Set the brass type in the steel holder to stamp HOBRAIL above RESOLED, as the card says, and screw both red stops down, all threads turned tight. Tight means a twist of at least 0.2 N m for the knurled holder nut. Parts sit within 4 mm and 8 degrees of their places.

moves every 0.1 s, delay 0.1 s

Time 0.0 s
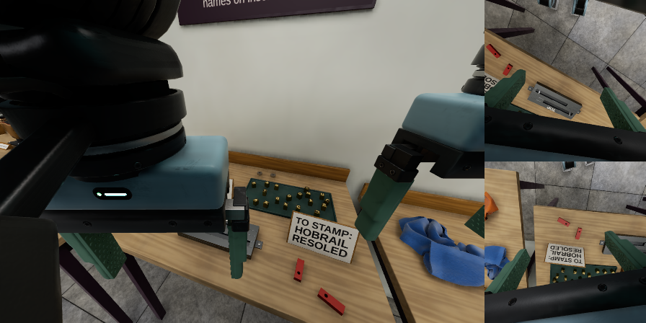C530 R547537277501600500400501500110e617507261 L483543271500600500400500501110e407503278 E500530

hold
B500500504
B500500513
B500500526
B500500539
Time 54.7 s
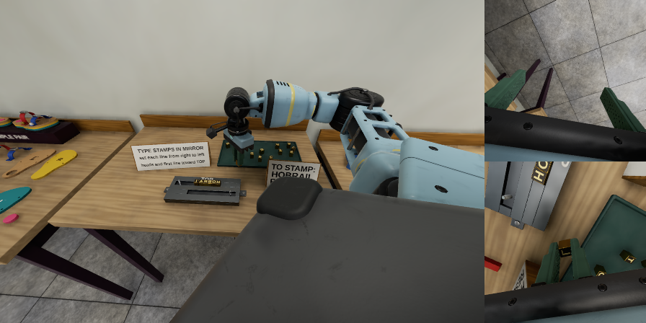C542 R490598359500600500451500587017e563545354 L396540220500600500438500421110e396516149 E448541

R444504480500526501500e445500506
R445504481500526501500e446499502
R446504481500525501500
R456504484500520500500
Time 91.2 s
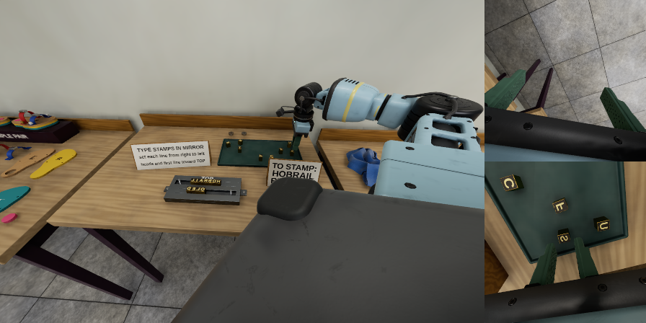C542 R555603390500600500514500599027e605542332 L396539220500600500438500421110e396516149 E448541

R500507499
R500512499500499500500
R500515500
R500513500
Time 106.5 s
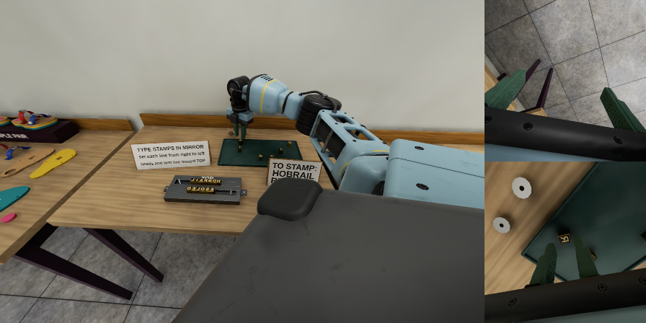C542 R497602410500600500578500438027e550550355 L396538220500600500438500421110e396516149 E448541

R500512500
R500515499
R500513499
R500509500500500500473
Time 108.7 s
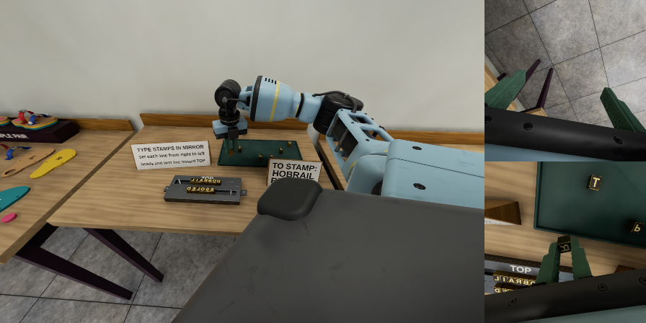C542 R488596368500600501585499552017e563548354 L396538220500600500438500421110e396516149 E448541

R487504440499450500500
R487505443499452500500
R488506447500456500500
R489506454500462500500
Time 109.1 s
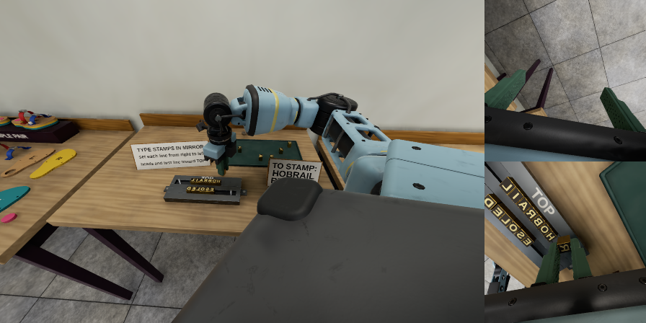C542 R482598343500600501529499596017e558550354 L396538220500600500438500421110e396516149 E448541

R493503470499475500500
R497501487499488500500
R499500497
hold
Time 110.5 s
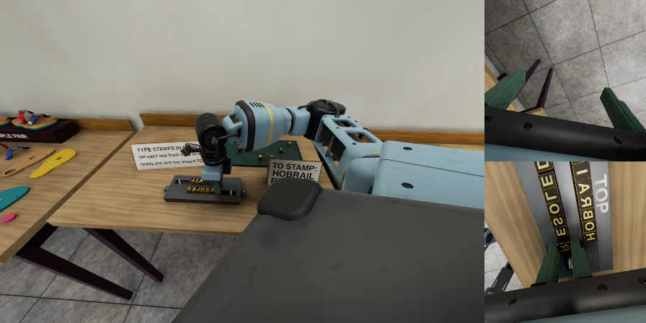C542 R480606335500600500506500600017e555554354 L396538220500600500438500421110e396516149 E448541

R497506500
R497502500
R498501500
hold
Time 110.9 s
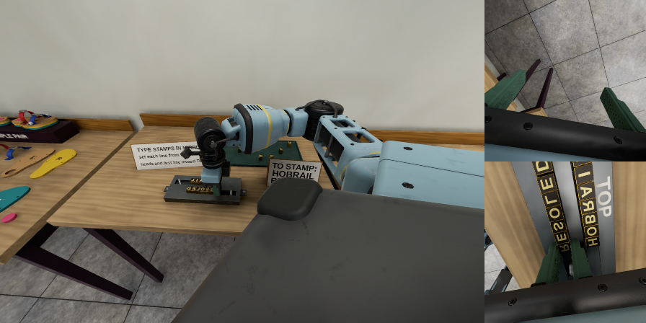C542 R479608336500600500506500600017e554553355 L396538220500600500438500421110e396516149 E448541

hold
hold
R500501500500499500510
hold
R500501500500500500500
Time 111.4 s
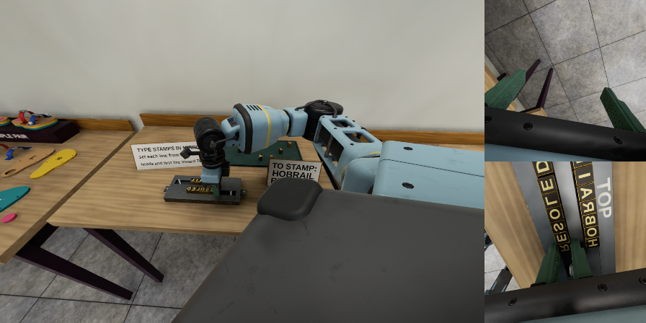C542 R479608336500600500505500600027e554553355 L396538220500600500438500421110e396516149 E448541

hold
R504495494
R511485484
R516482478
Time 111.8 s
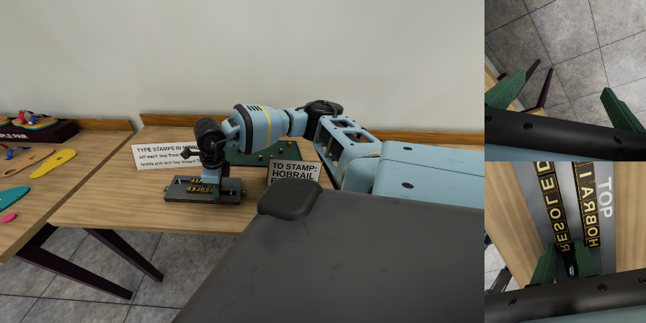C542 R481606334500600500505500600028e555553354 L396538220500600500438500421110e396516149 E448541

R517490474
R513496481
hold
hold
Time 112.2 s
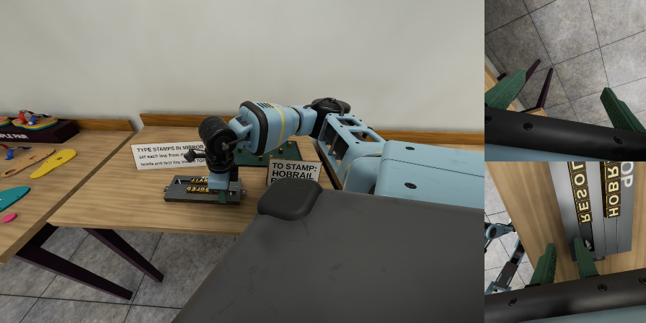C542 R487602325500600501505500600027e558552355 L396538220500600500438500421110e396516149 E448541

hold
hold
B500500497
B500500487
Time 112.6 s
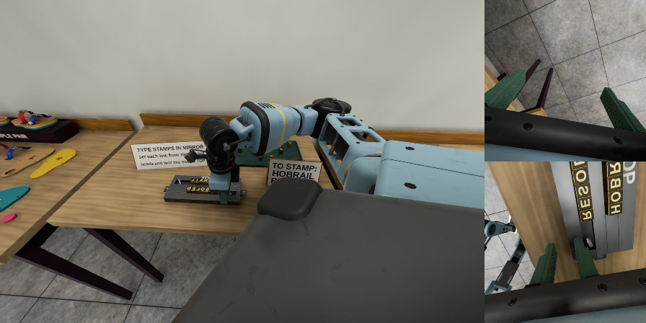C542 R487602326500600500505500600027e558552354 L396538220500600500438500421110e396516149 E448541

B500500473
R501500500 B500500460
B500500448
B500500439
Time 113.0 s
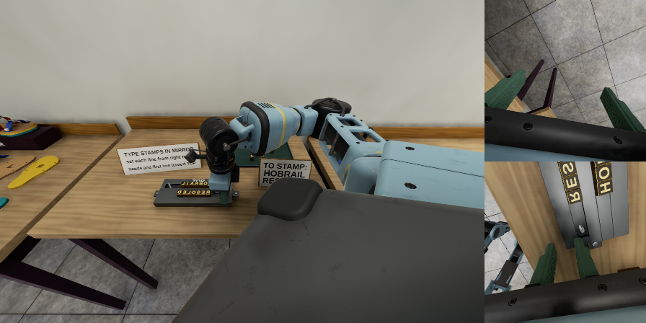C542 R487602325500600500505500600027e561552353 L396538220500600500438500421110e395516152 E448541

B500500432
B500500428
B500500426
B500500428
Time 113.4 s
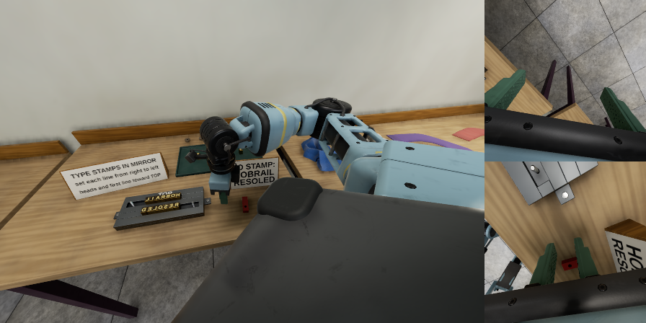C542 R487602325500600500505500600027e562552353 L396538220500600500438500421110e394516153 E448541

B500500432
B500500439
B500500449
B500500460
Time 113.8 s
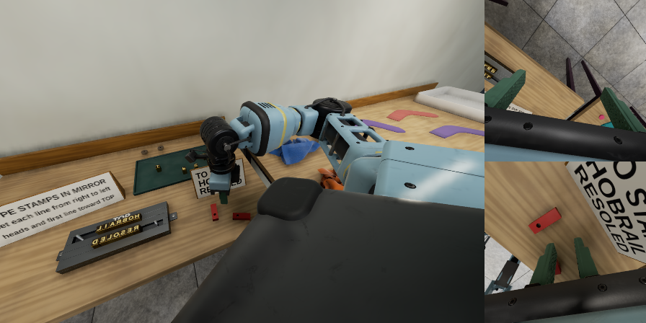C542 R487602325500600500505500600027e560552354 L396538220500600500438500421110e395516151 E448541

B500500473
B500500487
hold
hold
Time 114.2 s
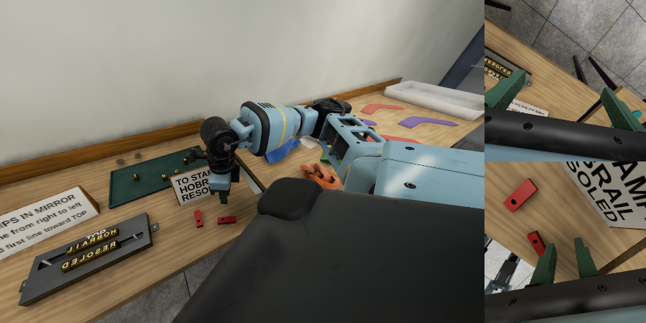C542 R487602325500600500505500600027e558552354 L396538220500600500438500421110e396516149 E448541

hold
hold
hold
E512505
E538516
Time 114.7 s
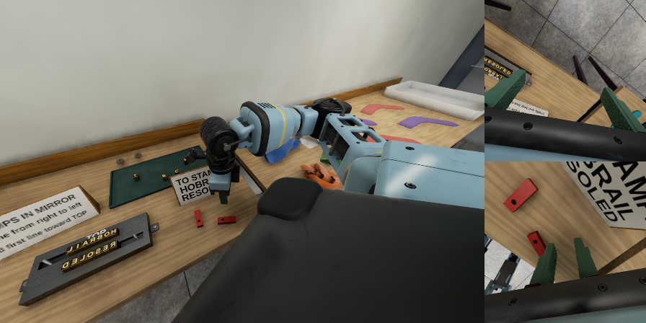C542 R487602325500600500505500600027e558552354 L396538220500600500438500421110e396516149 E448541

E571530
E598541
E608545
E598541
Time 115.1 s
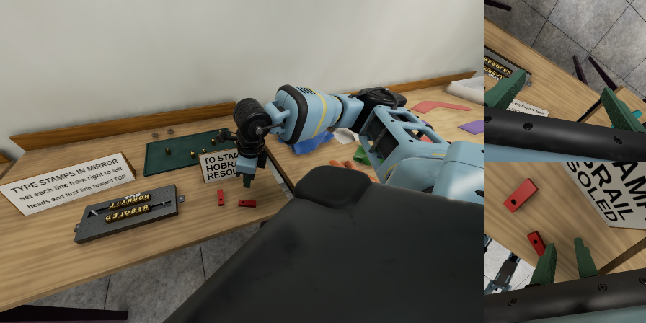C549 R516600326500600500535500594027e592549333 L398536253500600500418500443110e377513185 E465549

E570529
hold
hold
hold
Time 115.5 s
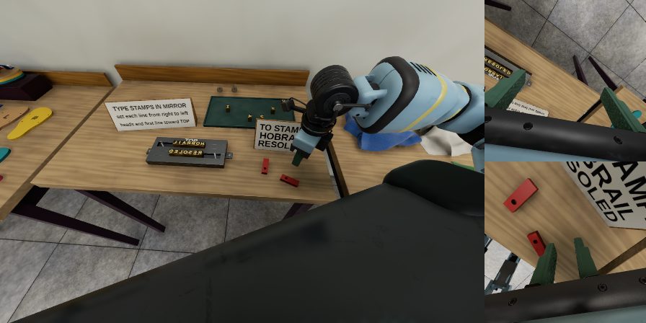C556 R543598319500600500561500580027e618547303 L409534283500600500405500470110e369511225 E482556

hold
hold
hold
R500500500500499500503
R499500499500491500500
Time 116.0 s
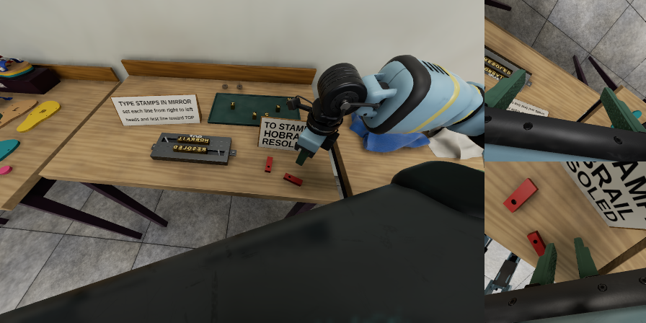C556 R544598319500600500561500579029e619547302 L409533284500600500404500471110e369511226 E483556

R498500497500481500500
R497499495500466500500
R497498494501455500500
R496498493501450500500
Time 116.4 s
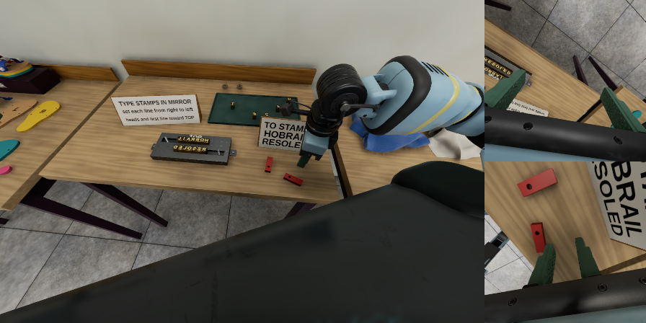C556 R543597317500600500518500598030e618547302 L409534284500600500404500471110e369511226 E483556

R496498493500447500500e498497502
R496498493500447500500e498497502
R496499493500447500500e496497503
R496500493500447500500
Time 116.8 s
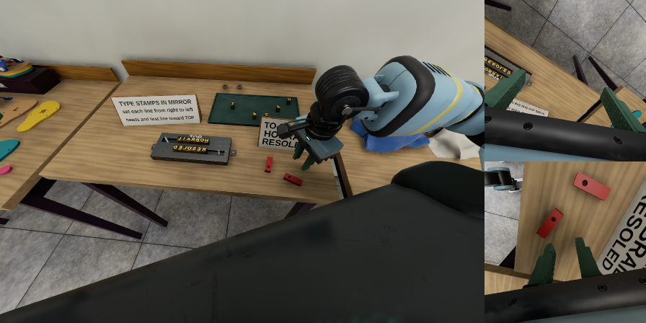C556 R541597314500600500442500582030e617546303 L409534284500600500404500471110e369511226 E483556

R495499493501447500500
R496500493501447500500
R496501493501447500500
R496501493500447500500
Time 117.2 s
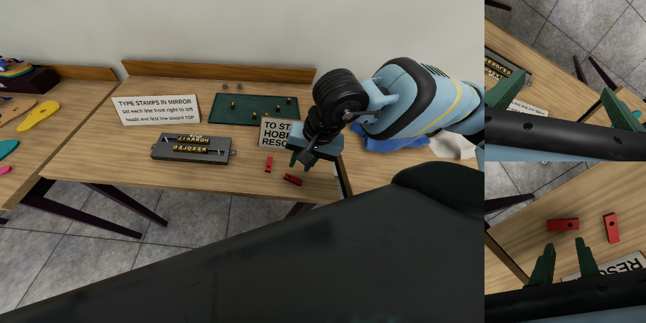C556 R539596311500600500401499515030e616547304 L409533284500600500404500471110e369511226 E483556

R496501493500447499500e495498504
R496502493500447499500e496496504
R496502493501448500500
R496501494501453500500
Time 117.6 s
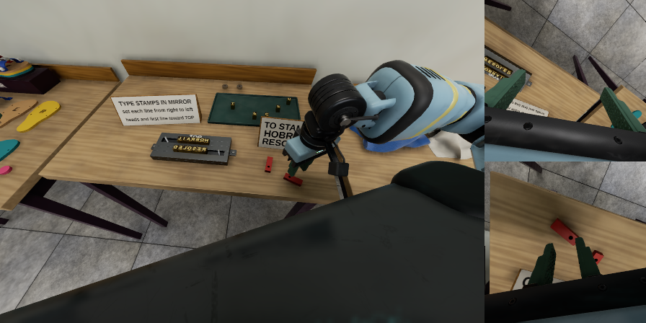C556 R538597308500600500420500440030e614547306 L409533284500600500404500471110e369511226 E483556

R497501494500460500500
R498501497500475500500
R499500499500490500500
hold
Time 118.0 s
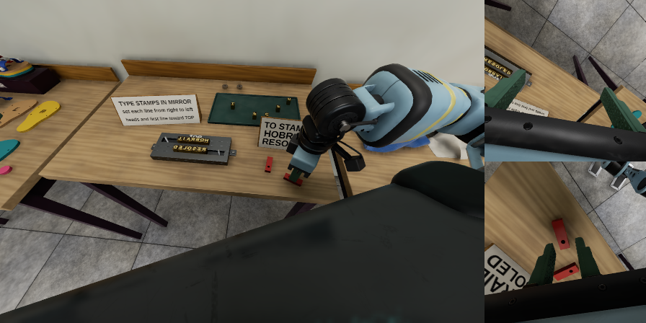C556 R537597306500600500450500413030e613547306 L409533284500600500404500471110e369511226 E483556

hold
R500500500500500500500
hold
R501501500
R503504502
R505509503
R504515503
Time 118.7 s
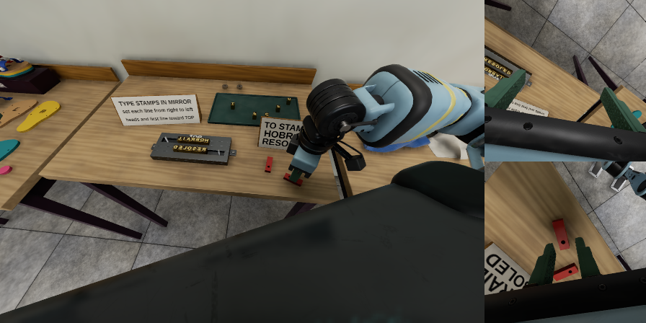C556 R537599307500600500450500413030e615548305 L409533284500600500404500471110e369511226 E483556

R501519501500499500500
R500518500
R500515500
R500508500
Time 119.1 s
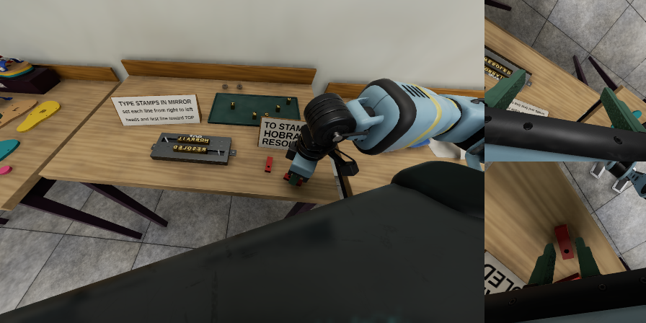C556 R538606307500600500451500413030e615551304 L409533284500600500404500471110e369511226 E483556

R500503500500500500470
hold
hold
hold
